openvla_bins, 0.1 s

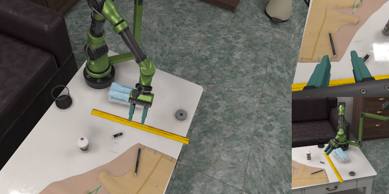R -39 96 1031, -21 94 26, -97 -24 9, 44. Camera 1091, 8 -53 -84

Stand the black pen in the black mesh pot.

132 144 130 119 121 124 119
